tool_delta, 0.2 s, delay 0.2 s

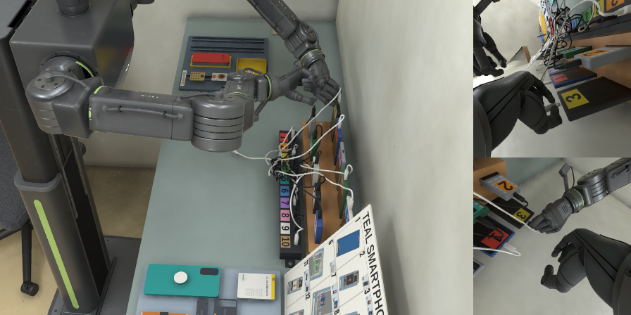R 203 853 1058, 93 22 -29, 29 2 96, 9, tips 14 24 90, 15 55 91, 5 36 63, -8 34 56, -18 33 50. L 272 939 1142, 79 49 -37, 38 8 92, 2, tips 14 -28 91, 15 -47 93, 5 -37 53, -8 -36 48, -19 -35 43. Base. Camera 1109, 0 71 71, 100 0 0

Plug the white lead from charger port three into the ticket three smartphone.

R500500500500500500499t500500501i500500500m500500500r500500499l501500499 L500500499500500500498t501493497i501507496m500500500r500500500l501500499 B500500500
